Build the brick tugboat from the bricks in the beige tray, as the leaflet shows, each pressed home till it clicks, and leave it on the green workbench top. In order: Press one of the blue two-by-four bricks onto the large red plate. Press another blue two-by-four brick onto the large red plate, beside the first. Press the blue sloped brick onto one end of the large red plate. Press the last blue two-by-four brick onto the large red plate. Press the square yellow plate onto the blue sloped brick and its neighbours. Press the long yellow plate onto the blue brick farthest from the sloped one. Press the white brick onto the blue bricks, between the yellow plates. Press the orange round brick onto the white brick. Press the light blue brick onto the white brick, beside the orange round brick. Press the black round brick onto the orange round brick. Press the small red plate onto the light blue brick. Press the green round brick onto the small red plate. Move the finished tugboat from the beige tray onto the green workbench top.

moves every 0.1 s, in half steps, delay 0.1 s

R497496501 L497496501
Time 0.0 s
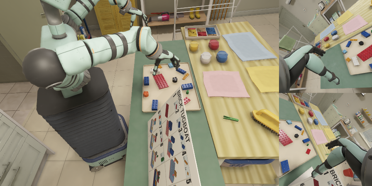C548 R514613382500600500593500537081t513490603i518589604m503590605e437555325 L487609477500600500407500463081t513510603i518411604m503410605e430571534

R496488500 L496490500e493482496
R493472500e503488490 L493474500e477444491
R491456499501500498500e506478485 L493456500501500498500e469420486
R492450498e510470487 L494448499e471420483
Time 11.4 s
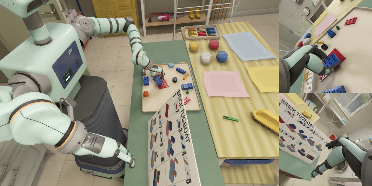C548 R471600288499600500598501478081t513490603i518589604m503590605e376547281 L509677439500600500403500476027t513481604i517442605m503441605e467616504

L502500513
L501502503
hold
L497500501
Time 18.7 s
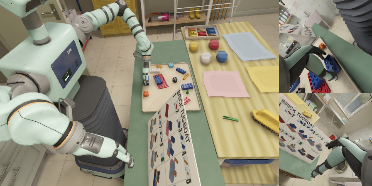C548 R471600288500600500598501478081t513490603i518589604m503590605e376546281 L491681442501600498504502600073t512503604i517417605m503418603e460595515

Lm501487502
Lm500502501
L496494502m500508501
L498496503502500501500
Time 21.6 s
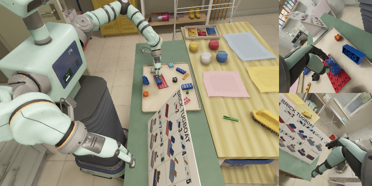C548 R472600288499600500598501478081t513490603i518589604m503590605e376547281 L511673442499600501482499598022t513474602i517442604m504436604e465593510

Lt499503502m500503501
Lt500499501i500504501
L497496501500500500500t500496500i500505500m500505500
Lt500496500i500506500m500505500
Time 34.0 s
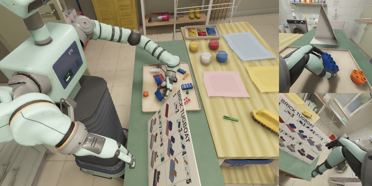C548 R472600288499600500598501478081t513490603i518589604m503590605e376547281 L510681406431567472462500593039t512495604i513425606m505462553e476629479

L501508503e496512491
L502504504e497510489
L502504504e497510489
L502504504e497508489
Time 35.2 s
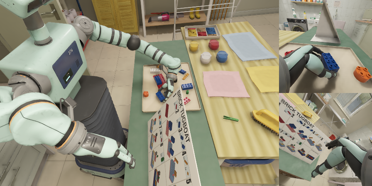C548 R471600288499600500598501478081t513490603i518589604m503590605e376547281 L511685407431567472462499593040t513495604i513424605m505462553e475632476

Lt500502500i500499500
Lt500502500i500499500
Lt500503500i500498500
Lt500509500i500492499m500501503
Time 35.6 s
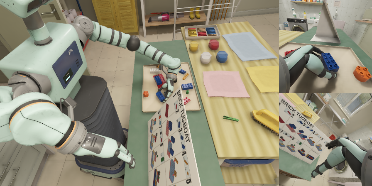C548 R471600288499600500598501478081t513490603i518589604m503590605e376546281 L511685407431567472462499593043t513498604i513421606m505462553e474633475

Li500494499m500501506
Lm500501506
Li500499500m500500505
Lm500500504
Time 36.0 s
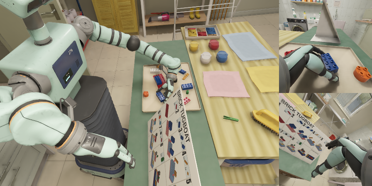C548 R471600288499600500598501478081t513490603i518589604m503590605e376546281 L511685407431567472462499593054t513507604i513415605m505464559e474633475

hold
L499496502
hold
hold
L497494501
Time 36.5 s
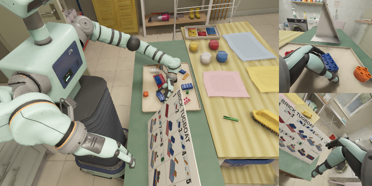C548 R471600288499600500598501478081t513490603i518589604m503590605e376546281 L511685407431567472462499593055t513507604i513415605m505464562e474633475

L497488501501500494500
L497480501505500484500
L495476501512500472500e491490539
L491476499517500459500
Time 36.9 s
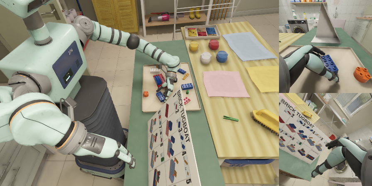C548 R472600288499600500598501478081t513490603i518589604m503590605e376546281 L511682407440576476462499593055t513507604i513415605m505464562e473632481

L492478498519500448500
L492478498521500445500
L492478498522498448500
L490480497520500451500
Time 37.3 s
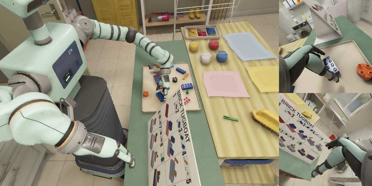C548 R471600288499600500598501478081t513490603i518589604m503590605e376546281 L511678407475596490461499592055t513507604i513415605m505464562e471626491

L492484498516500458500
L494486499512500468500
L495492501509500480500
L497498501
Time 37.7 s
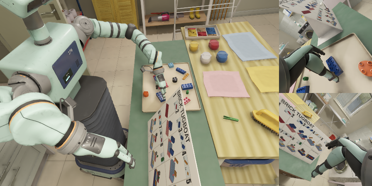C548 R471600288499600500598501478081t513490603i518589604m503590605e376546281 L511676407499600500461500592055t513507604i513415605m505464562e471623494

hold
L499500502
L499500502
hold
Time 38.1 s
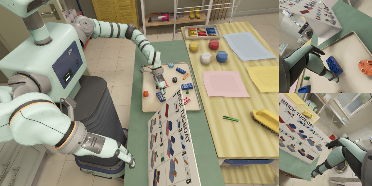C548 R471600288499600500598501478081t513490603i518589604m503590605e376546281 L511676407500600500461500592055t513507604i513415605m505464562e471624494

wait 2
Lm500500501
Lt500501500i502499500m499499510
Lt500502500i504497500m499489529
Lt500503499i506497499m499463539
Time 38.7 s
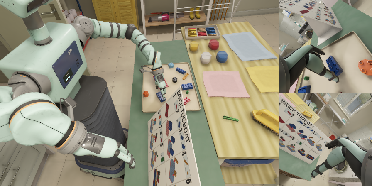C548 R471600288499600500598501478081t513490603i518589604m503590605e376546281 L511677407500600500461500592057t513508604i515413605m504463575e471624494

Lt500503499m501451531
Li503498499m501463513
Lm501479502
Lm500490500
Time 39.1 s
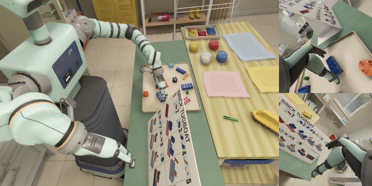C548 R471600288499600500598501478081t513490603i518589604m503590605e376546281 L511677407500600500461500592081t513510603i519414605m505416605e471624494

Lm500494500
hold
Lt500495501i501500500m500501500
L499510502498500499500t500493501i501503500m500505500
L499526502i500503500
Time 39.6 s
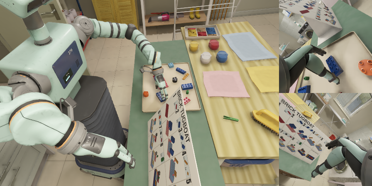C548 R471600288499600500598501478081t513490603i518589604m503590605e376546281 L511677407500600500461500592081t513508604i520416606m505411605e471624494

L499528502i500501499m500505500
L499518502i500498498
L497508501t499500500i500497498
Li500499499
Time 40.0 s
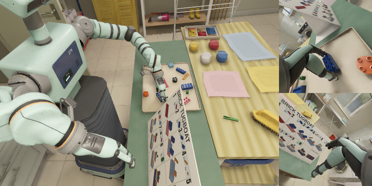C548 R471600288499600500598501478081t513490603i518589604m503590605e376546281 L511682407500600500461500592072t513503604i520421607m505417605e470627493

Li500497498
Li501496498
Lt500498500i501492498m500501500
Lt500494500i501496498m500505500
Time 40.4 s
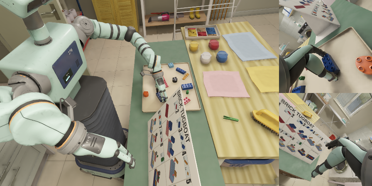C548 R471600288499600500598501478081t513490603i518589604m503590605e376546281 L511683407500600500461500592072t512504604i520421607m505417605e470627493

Li500497498
Lt500495500i500499499m500505500
Lt500495500i500498498m500505500
L499498502t500494500i500497498m500505500
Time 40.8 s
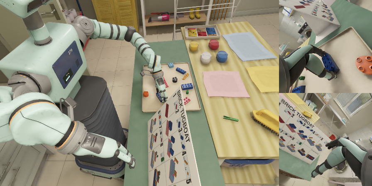C548 R471600288499600500598501478081t513490603i518589604m503590605e376546281 L511683407500600500461500592062t513497604i520421607m505423605e470627493

Lt500498500i500494498m500501500
Lt500492500i500496499m500503499
Lt500485500i500499500m500507499
Lt501483499i500503500m500509499
hold
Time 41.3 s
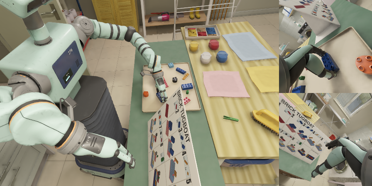C548 R471600288499600500598501478081t513490603i518589604m503590605e376546281 L511683407500600500461500592061t513494605i520419607m505422605e469627493

L499484502t500484499i500504500m500512499
L499470502500502500500m500513499
L501462517500504500500
L505460535500506500500
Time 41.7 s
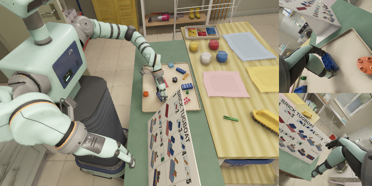C548 R471600288499600500598501478081t513490603i518589604m503590605e376546281 L511679407500600500462500593059t513493605i520421606m505422605e470624495

L509466559500508500500
L513478580500510500500
L514484590500510500500
L514484590500510500500
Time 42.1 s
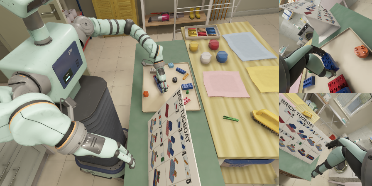C548 R471600288499600500598501478081t513490603i518589604m503590605e376547281 L513673422500600500468500595059t513493605i520421606m505422605e466616505

L514486583500510500500
L513488573500510500500
L509500556502508501500
L505512535502506501500
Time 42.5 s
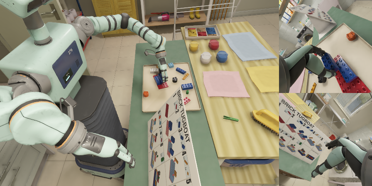C548 R471600288499600500598501478081t513490603i518589604m503590605e376547281 L517671439500600499475501597059t513493605i520421606m505422605e461612511

L501514517
L501508505
L499504502t498484499
hold
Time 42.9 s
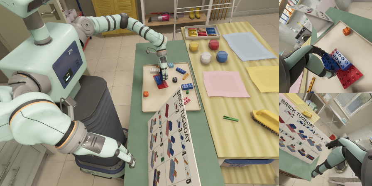C548 R472600288499600500598501478081t513490603i518589604m503590605e376546281 L517674442500600500477500597059t513493605i520421606m505422605e460613511

hold
hold
hold
L496506502500500496500
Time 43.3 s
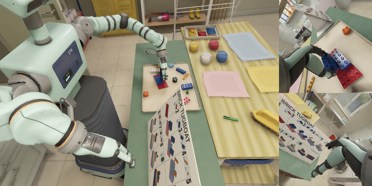C548 R471600288499600500598501478081t513490603i518589604m503590605e376546281 L517674443500600500477500597059t512493605i520421607m505422605e460613511

L495514504502500492500
L496520502
L497522501
L497516501
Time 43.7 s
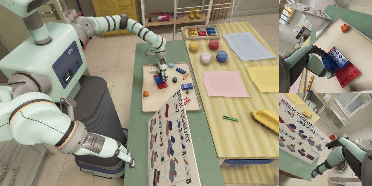C548 R471600288499600500598501478081t513490603i518589604m503590605e376546281 L517678443503600501477500597059t512493605i520421607m505422605e459616511

L496506500t501484499
L496502500
L498502499
L501502498
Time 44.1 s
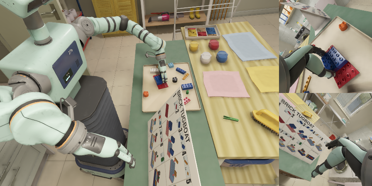C548 R471600288499600500598501478081t513490603i518589604m503590605e376546281 L517680443503600501477500597059t512493605i520421607m505422605e459617511

hold
hold
hold
L498502499t501474496i500507501m500517498
L498506499t502464491i499513501m500522496
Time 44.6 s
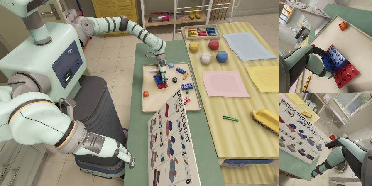C548 R471600288499600500598501478081t513490603i518589604m503590605e376546281 L517680443503600501477500597059t513494605i520421607m505423605e459617511

L497508501t502463491
L499512502i499513501m500523496
L500516500
L498520499
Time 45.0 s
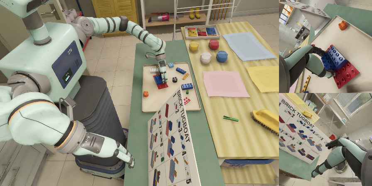C548 R471600288500600500598500478081t513490603i518589604m503590605e376546281 L517681443504600501477500597057t513493605i520422607m505423605e459618510

L497520501
L499522502t503462491i499513501m499520497
L499522502
hold
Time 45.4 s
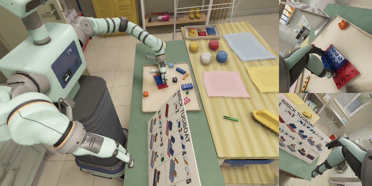C548 R471600288500600500598500478081t513490603i518589604m503590605e376546281 L517682443504600500477501597057t512493605i519423607m505424605e459619510

hold
L499508502t503465492i500512501m500519497
L497498501t502470494i500508501m500517498
L498496499t502479497i500504500m500512499
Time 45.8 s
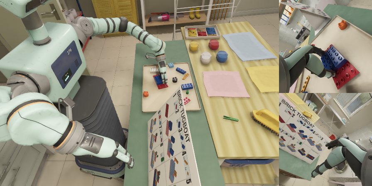C548 R471600288500600500598501478081t513490603i518589604m503590605e376547281 L517682443504600500477501597058t512493605i519423607m505423605e459618510

Lt501480497i500503500
hold
hold
hold
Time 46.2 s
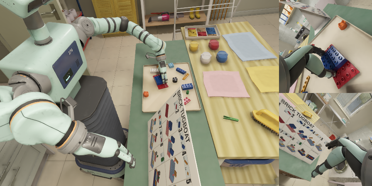C548 R471600288500600500598501478081t513490603i518589604m503590605e376547281 L517681443503600501477500597059t513493604i519421607m505423605e459618510

hold
L500496500498502492500
L500494496498504485500
L499496497497502489500
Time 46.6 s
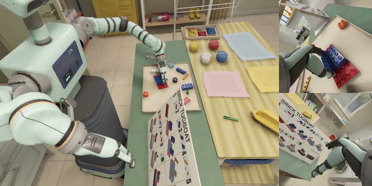C548 R472600288499600500598501478081t513490603i518589604m503590605e376546281 L517681442509600500479502598059t513493604i519421607m505422605e458618511

hold
L498500499
L499502497
hold
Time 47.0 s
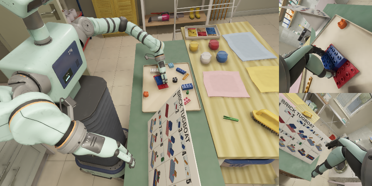C548 R471600288499600500598501478081t513490603i518589604m503590605e376546281 L518682442510599499479503598059t513493604i519421606m505422605e457619511

L498500499
hold
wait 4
L497494501501500491500
L496490500501502487500
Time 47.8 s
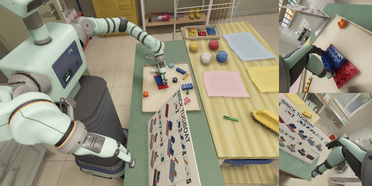C548 R471600288499600500598501478081t513490603i518589604m503590605e376546281 L518682442511599499479503598059t513493604i519421606m505422605e457619512

hold
L498496499499500497500t499481498i500506501
L500500500
L500502500
